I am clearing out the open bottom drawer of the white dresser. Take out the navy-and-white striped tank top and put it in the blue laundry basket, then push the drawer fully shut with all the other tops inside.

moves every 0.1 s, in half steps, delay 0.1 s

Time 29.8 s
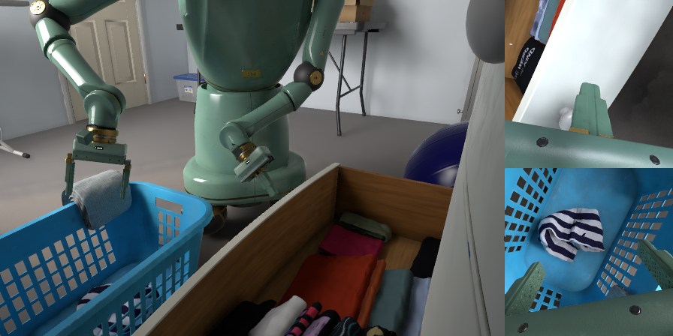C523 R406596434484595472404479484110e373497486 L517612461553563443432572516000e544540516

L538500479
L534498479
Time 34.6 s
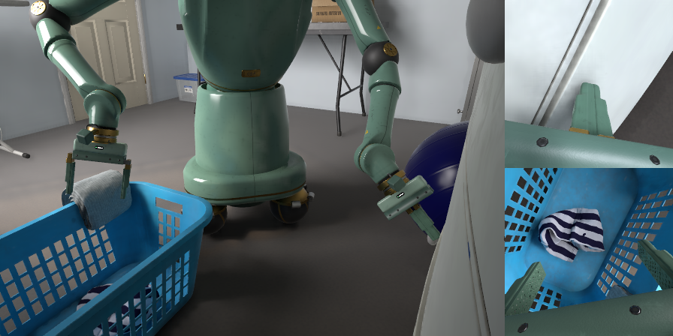C523 R406596434485595472404479484110e374498486 L602612408553564443432571517000e586525487

L524504483
L524504483
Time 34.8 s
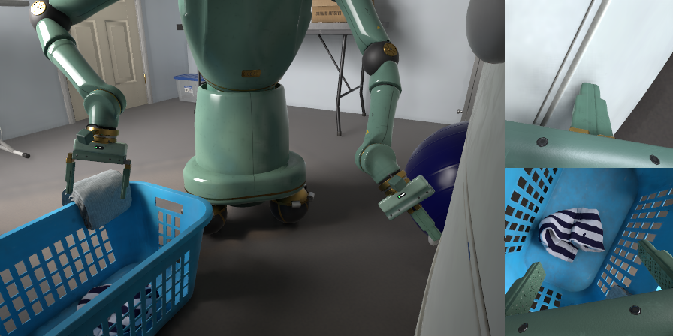C523 R406596434485595472404479484110e374498486 L602612408553563443432571517000e586525487

L526504480
L526504480
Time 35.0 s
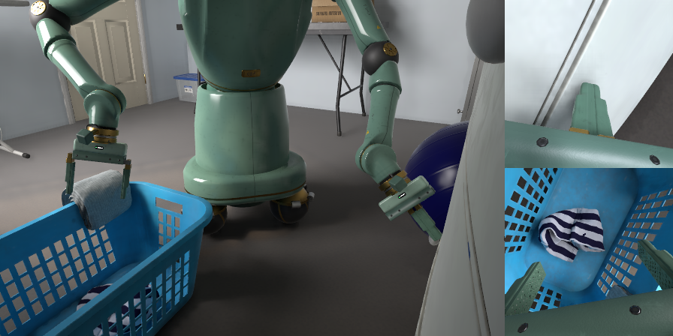C523 R406596434485595472404479484110e374498486 L603612407553563443432571517000e586525487

L526504482
L524504483
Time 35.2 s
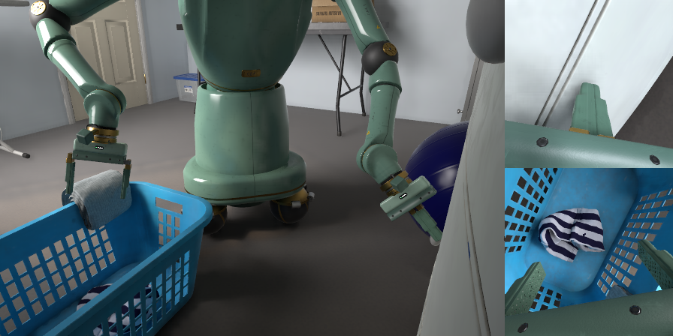C523 R406596434485595472404479484110e374498486 L603612407553563443432571517000e585525486

L524504483
L526504482
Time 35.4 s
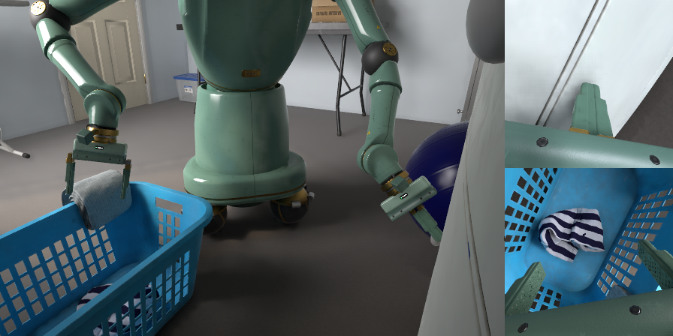C523 R406596434485595472404479484110e374498486 L604612407553563443432571517000e585525486

L526504482
L528504480
hold
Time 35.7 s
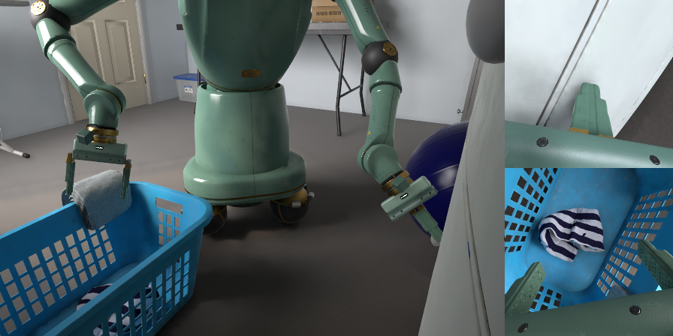C523 R406596434485595471404479484110e374498486 L604612407552563443432571517000e585525486

L500504500500500500514
L500504500500500500505
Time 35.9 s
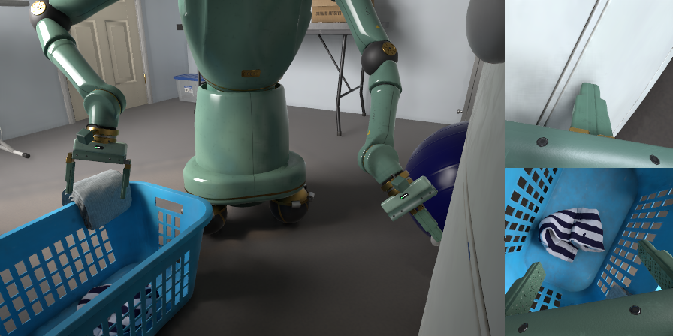C523 R406596434485595472404479484110e374498486 L604612407552563443432571517000e585525486

hold
hold
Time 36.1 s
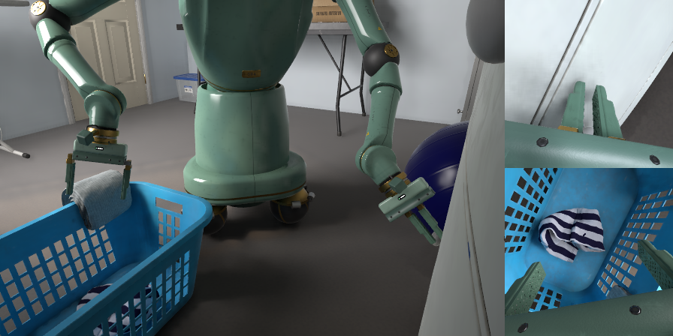C523 R406596433484595472404479484110e374498486 L603612407553563443432571516000e586525487

L504502499
L500502502
L482498513
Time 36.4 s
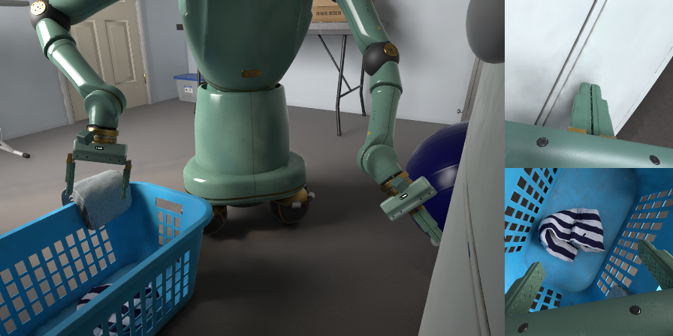C523 R406596434484595472404479484110e374498486 L603612407552563443432571517000e586525487

L459492526
L439476539
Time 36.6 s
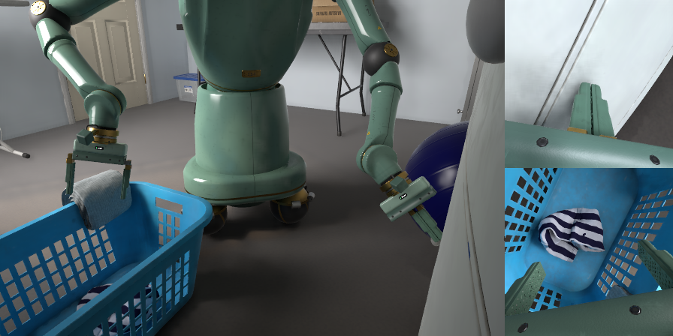C523 R406596434484595472404479484110e374497486 L602612408553563443432571517000e586525487

L431460546
L428450548e529508538
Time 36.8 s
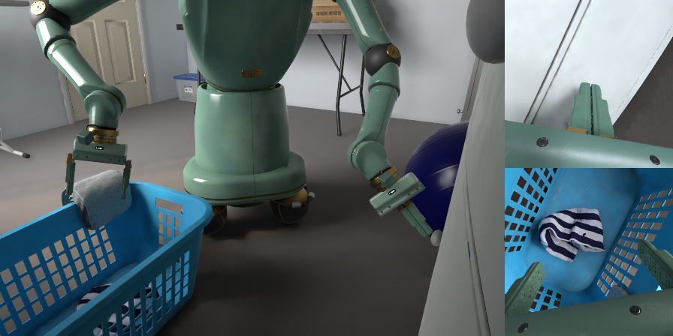C523 R406596434484595472404479484110e374497486 L596610411552564443432571517000e589526491

L431448544
L446456534
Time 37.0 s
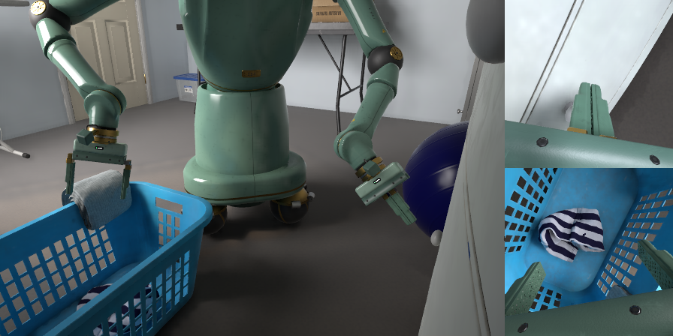C523 R406596434484595472404479484110e374498486 L589605416552564443432571517000e593527495

L463468523
L482484513
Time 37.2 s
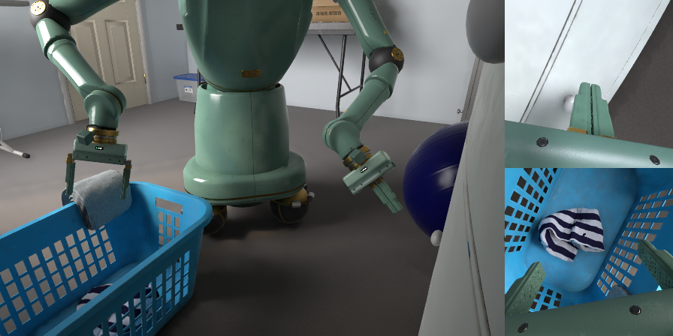C523 R406596434484595472404479484110e374498486 L582600420552564443432571517000e594528498

L495494505
hold
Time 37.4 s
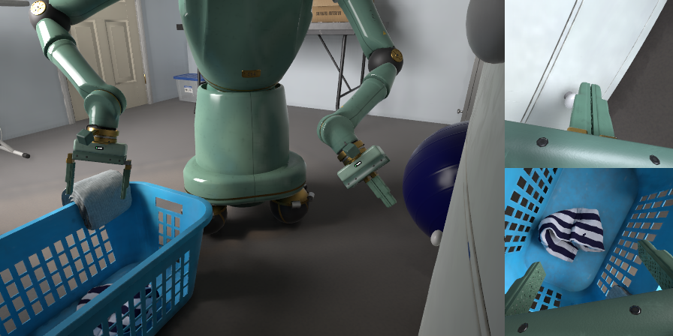C523 R406596434484595472404479484110e374498486 L580598421552564443432571517000e594528499

hold
L500500500500500500540
L500500500500500500540
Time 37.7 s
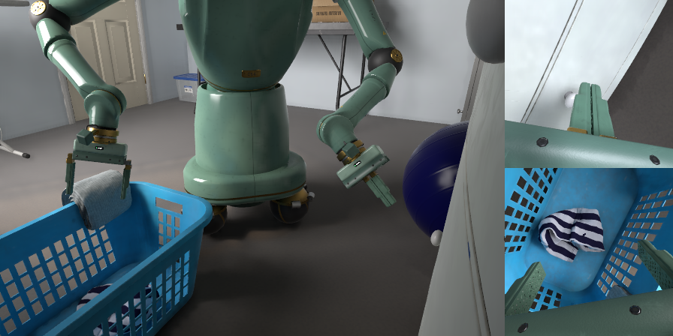C523 R406596434484595472404479484110e374498486 L580598422552564443432571517000e594528499

L500498500500500500540
L500498502500500500540
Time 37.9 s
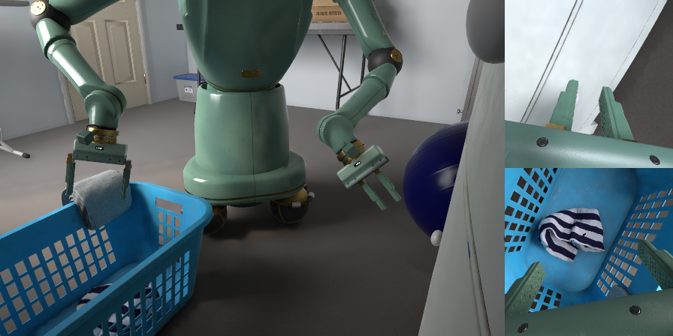C523 R406596434484595472404479484110e374498486 L580598421552564443432571517040e594528499

L500498502500500500540
L500500502500500500530
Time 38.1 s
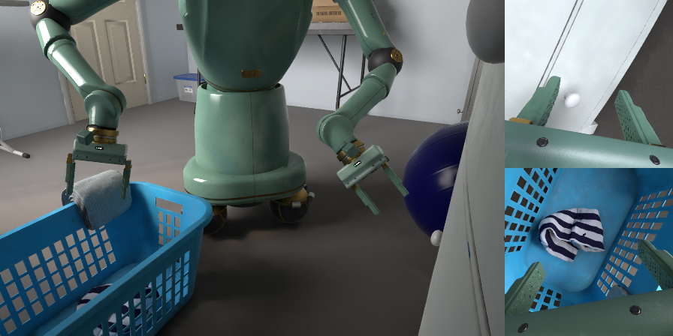C523 R406596434484595472404479484110e374498486 L580598421552564443432571517080e594528499

hold
hold
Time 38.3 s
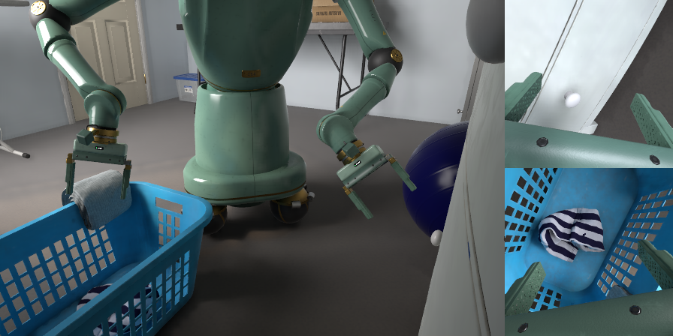C523 R406596434484595472404479484110e374498486 L580598422552564443432571517110e594528500

L500498500
hold
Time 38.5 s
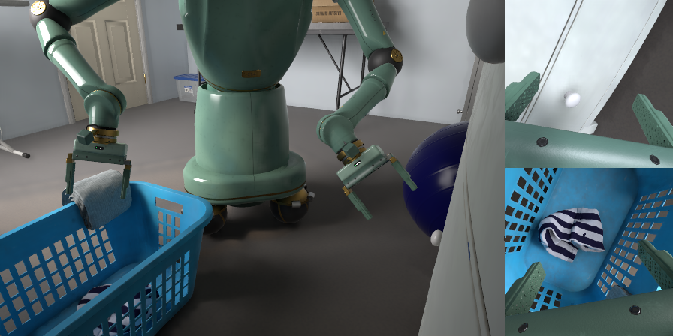C523 R406596434484595472404479484110e374498486 L580598422552564443432571517110e594528500

hold
hold
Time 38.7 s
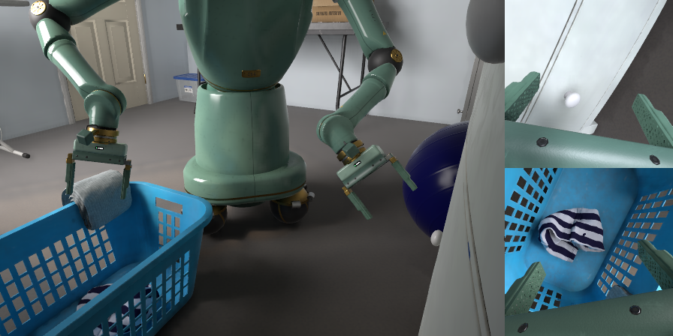C523 R406596434484595472404479484110e374498486 L580598422552564443432571517110e594528499

hold
hold
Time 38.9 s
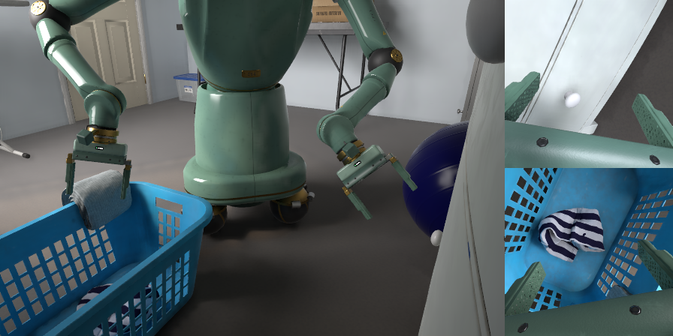C523 R406596434484595472404479484110e374498486 L580598422552564443432571517110e594528499

hold
hold
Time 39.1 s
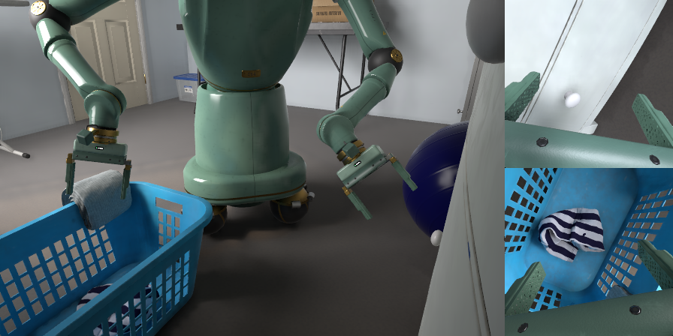C523 R406596434484595472404479484110e374498486 L580598422552564443432571517110e594528499

done
